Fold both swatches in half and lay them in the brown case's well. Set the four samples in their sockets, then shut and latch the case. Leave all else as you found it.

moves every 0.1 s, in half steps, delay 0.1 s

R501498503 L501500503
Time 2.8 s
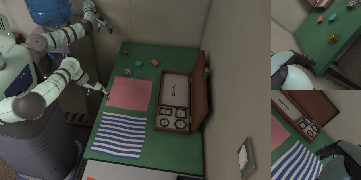C548 R452705422500600500597500478081t513490603i518589604m503590605e412639358 L440729596500600500403500522080t513510603i518411604m503411605e424680534

R498490503e495486502 L499494502
R496474503e484458512 L499478502e494484499
R496458503498500499500e475436516 L498460503499500497500e488468500
R496498503500500500500e502504501 L497500501500500500500
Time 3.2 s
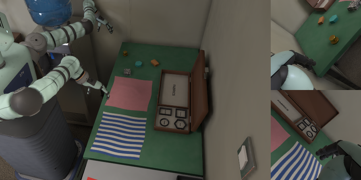C548 R452704422499600500597501478081t513490603i518589604m503590605e410634360 L440728596500600500403500522080t513510603i518411604m503411605e423678534

R494486503e503510490
R497494501 L500498500
hold
hold
L498498499
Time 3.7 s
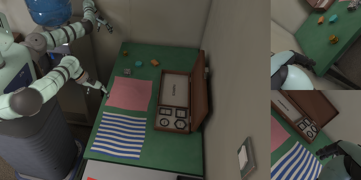C548 R452703423500600501597500478081t513490603i518589604m503590605e411635359 L440728596500600500403500523080t513510603i518411604m503411605e423678534

L497498494
L496498486
L495496481
L495492484
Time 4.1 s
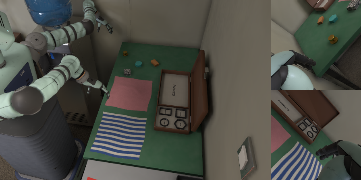C548 R452703423500600500597500478081t513490603i518589604m503590605e411635358 L440729595500600500403500523080t513510603i518411604m503411605e426678531

hold
hold
L497498501
L498496499t500499500i500501500m500501500
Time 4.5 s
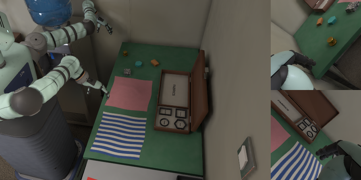C548 R452703423500600500597500478081t513490603i518589604m503590605e411635358 L440728593500600500403500523080t513510603i518411604m503411605e426678531

L503492483500504500500t500494501i500506501m500507500
L509488464500508500500t500489501i500511501m500512500
L515484449500510500500t500485501i500514501m500512500
L521484443500512500500t500487500i500512500m500512500
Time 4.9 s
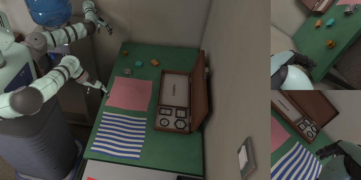C548 R452703423500600500597500478081t513490603i518589604m503590605e411635358 L442727588500600500404500526070t513502605i518420605m503419605e430676525

L535486437500514500500t500489500i500510500m500511500
L550486432500518500500t500492500i500504500m500504500
L560486426500520500500t500499500i500500499
L567486425498520499500t500497500i500502500m500501500
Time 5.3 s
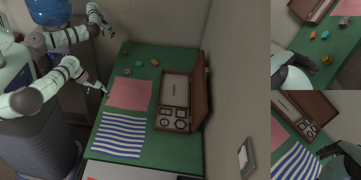C548 R452703423500600500597500478081t513490603i518589604m503590605e411635358 L451724574500600501407500538046t513489605i518431606m503430605e438673513

L570486425498522499500t501483497i500512499m500507499
L570484425500522500500t500499500i500502500m500503500
L571484423500520500500i500499500m500502500
L571486423498520499500m500499501
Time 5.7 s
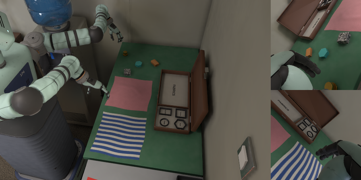C548 R452703423500600500597500478081t513490603i518589604m503590605e411635359 L467722557500600501415499552035t513483604i518436605m504433605e443671499

L567486425498520499500i500498500m500499500
L566486427498520499500t500502500
L555488439500516500500
L539490455501512498500
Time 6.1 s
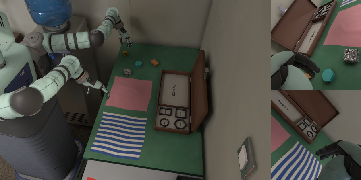C548 R452703423500600500597500478081t513490603i518589604m503590605e411635359 L483720541499600500424500565043t513488605i518433605m504432605e444670490

L521494475499508497500
L505496491
hold
hold
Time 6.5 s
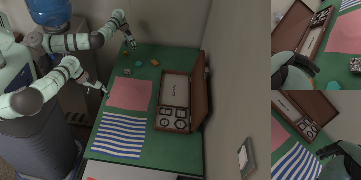C548 R452703423500600500597500478081t513490603i518589604m503590605e411635359 L487719537500600500427500568044t513489605i518433605m504432605e444670489

hold
hold
L497494498
L495492497
hold
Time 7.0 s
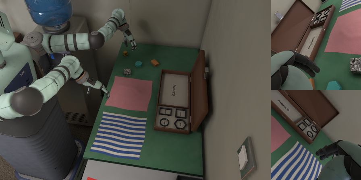C548 R452703423500600500597500478081t513490603i518589604m503590605e411635359 L487719537500600500427500568044t513489605i518433605m504432605e444670489

hold
hold
R497492498e498494503 L498490499
R497478498e487468511 L497476498e494488503
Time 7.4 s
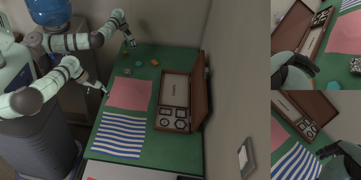C548 R452702423500600500597500478081t513490603i518589604m503590605e410634359 L487718537500600500427500568044t513489605i518433605m504432605e444670489

R494460499499500497500e480444516 L494458499e487474507
R494446499e476434518 L494446499e483462509
R494444499e475436516 L496442500e483460509
R497454498e481450512 L497454498e486470508
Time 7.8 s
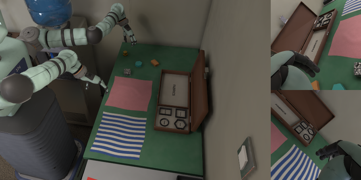C548 R451692423501600500597499477081t513490603i518589604m503590605e405620362 L487707537500600500427501568044t513489605i518433605m504432605e441661490

R501462498e487458511 L499464497e486474508
R504468498e488458514 L502468497e486476508
R501478498502500501500e491462516 L501476498e485484510
Re496480511 Le491498508
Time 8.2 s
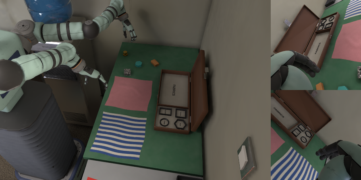C548 R452685423500600500597500478081t513490603i518589604m503590605e401610365 L487701537500600500427500568044t513489605i518433605m504432605e438655491

R497498498
hold
hold
hold
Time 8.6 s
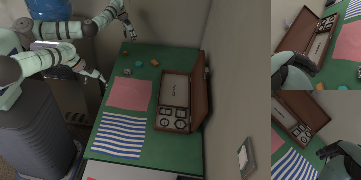C548 R452685423500600501597500478081t513490603i518589604m503590605e401609365 L487701537500600500427500568044t513489605i518433605m504432605e438656491

R496496500500500500500 L497494498
R491498504505502503500
R482506511515504511500e507512492
R472516521529508519500e509518484
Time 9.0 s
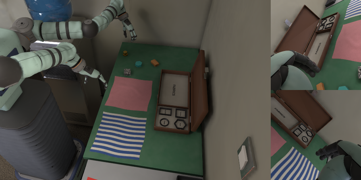C548 R450686424496600506597505476081t513490603i518589604m503590605e402610364 L487701537500600500427500568044t513489605i518433605m504432605e438655491

R460520534544514528500e511526472
R449518549557522537500e516540461
R438506559570532547500e517550454
R436488565582540558500e515558446
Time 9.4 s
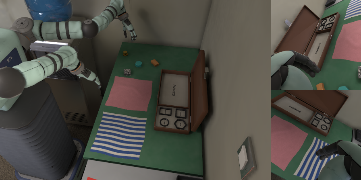C548 R439690437475584548586542470081t513490603i518589604m503590605e405618357 L487701537500600500427500568044t513489605i518433605m504432605e438655491

R442460566592550569500e511566437
R456430558599560582500e505576427
R480404539602568595500e498586423
R511386509605576606500e489598418
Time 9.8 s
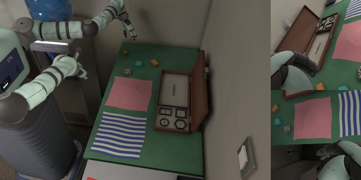C548 R430674451480512597532595495081t513490603i518589604m503590605e405632342 L487701537500600500427500568044t513489605i518433605m504432605e438655491

R546380468606580616500e477602415
R576392424609580624500e464602415
R597418378610580630500
R603460340611578632500
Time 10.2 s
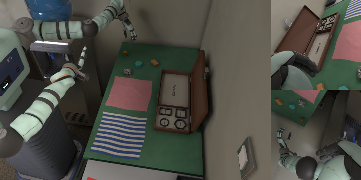C548 R449650435560456567468563571081t513490603i518589604m503590605e398651324 L487701537500600500427500568044t513489605i518433605m504432605e438655491

R595504313612576631500
R576548299609576624500
R545586296606576616500
R510610305600576608500
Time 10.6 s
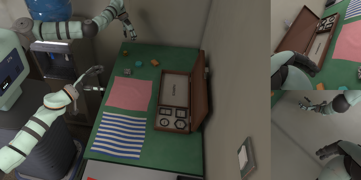C548 R467661390599515498507467594081t513490603i518589604m503590605e381668309 L487701536500600500427500568044t513489605i518433605m504432605e438655492

R474622324591576598500
R443624345580574590500
R422616370567570580500e418522470
R408602395556568571500e428516477
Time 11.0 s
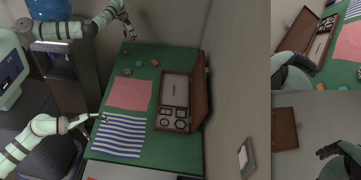C548 R455690355557580484578452541081t513490603i518589604m503590605e361675300 L487701536500600500427500568044t513489605i518433605m504432605e438655492

R403586415545562563500e436506482
R407568433534554554500e444498484
R414552449525546544500e455498490
R425538462517536535500e465498494
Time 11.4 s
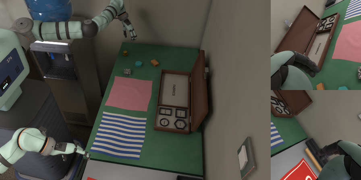C548 R434707340515599495599484493081t513490603i518589604m503590605e347676296 L487701536500600500427500568044t513489605i518433605m504432605e438655492

R441526473510528527500e475496495
R459516483507520520500e486496497
R477506492503510511500e496498500
hold
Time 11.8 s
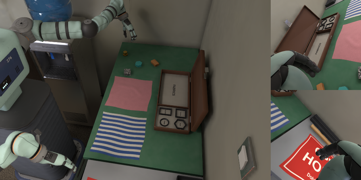C548 R425712336500600500598500478081t513490603i518589604m503590605e343675296 L487701536500600500427500568044t513489605i518433605m504432605e438655492

hold
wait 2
R497496501
R496494500
hold
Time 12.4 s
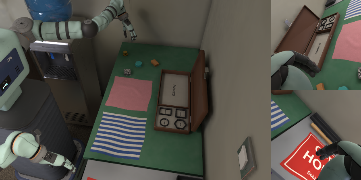C548 R424712336500600500598500478081t513490603i518589604m503590605e343674295 L487701536500600500427500568044t513489605i518433605m504432605e438655492

hold
hold
L496496502502498501500
L494492510502494504500
L489486519504488505500e500508504
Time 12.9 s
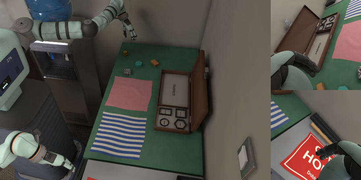C548 R424712336500600500598500478081t513490603i518589604m503590605e343674295 L487701537499600501426499567044t513489605i518433605m504432605e438655492

L485478531507478508500e500514504
L482468540510470510500e499516506
L479456548515462511500e498518508
R497496501 L478446550517456510500e497520510
